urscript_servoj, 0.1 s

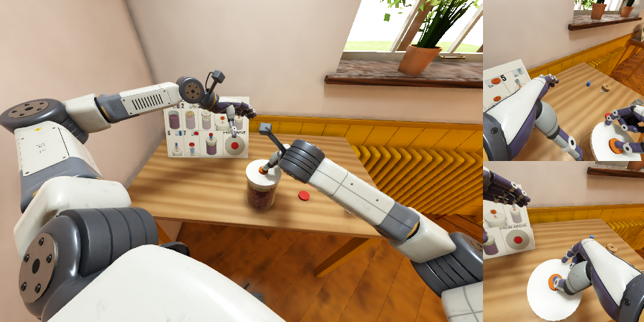R joints 70 2 -74 103 32 -85 103, 488 195 189, 2 51 -86, 100 -3 1, 21, tips 18 22 124, 15 73 125, 7 43 74, -10 40 66, -22 39 59. L joints 127 84 -123 108 106 -41 40, 541 330 262, 9 -63 -77, -99 -13 0, 96, tips 15 31 112, 21 -125 112, 4 -125 113, -12 -126 110, -29 -121 89. Torso joints 663. Base. Head 36 44. Camera 115 46 579, 59 42 -69, 58 -81 0
servoj([1.2211, 0.0384, -1.2957, 1.8044, 0.5587, -1.4760, 1.7998]) # right
rq_move(200) # right
set_thumb([0.018, 0.022, 0.124]) # right
set_index([0.015, 0.073, 0.125]) # right
set_middle([0.007, 0.043, 0.074]) # right
set_ring([-0.010, 0.040, 0.066]) # right
set_little([-0.022, 0.039, 0.059]) # right
servoj([2.2176, 1.4603, -2.1545, 1.8881, 1.8500, -0.7125, 0.6925]) # left
rq_move(0) # left
set_thumb([0.015, 0.031, 0.112]) # left
set_index([0.021, -0.125, 0.112]) # left
set_middle([0.004, -0.125, 0.113]) # left
set_ring([-0.012, -0.126, 0.110]) # left
set_little([-0.029, -0.121, 0.089]) # left
set_torso([0.663])
set_base([0.000, 0.000, 0.0000])
set_head([0.6208, 0.7697])

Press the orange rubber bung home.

servoj([1.2098, 0.0324, -1.3132, 1.7898, 0.5429, -1.4671, 1.8017]) # right
rq_move(196) # right
set_thumb([0.014, 0.020, 0.125]) # right
set_index([0.015, 0.072, 0.125]) # right
set_middle([0.006, 0.044, 0.074]) # right
set_ring([-0.010, 0.041, 0.066]) # right
set_little([-0.021, 0.039, 0.059]) # right
servoj([2.2143, 1.4564, -2.1553, 1.8790, 1.8599, -0.7110, 0.6829]) # left
set_thumb([0.015, 0.032, 0.112]) # left
set_ring([-0.012, -0.126, 0.109]) # left
set_base([0.000, 0.000, 0.0002])
set_head([0.6185, 0.7688])
